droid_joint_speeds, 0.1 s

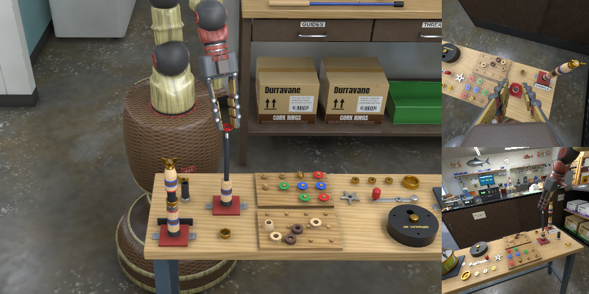R joints 1 -13 24 97 1 45 -1, 599 -4 302, 44 0 -90, 0 -100 0, 30. Torso joints 52. Base. Camera 1798 -462 1153, -76 28 -59, 34 94 0

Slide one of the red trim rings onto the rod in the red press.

[0.00, 0.00, 0.09, 0.10, 0.00, -0.18, 0.00, 0.83, 0.000, 0.000, 0.000, 0.00]
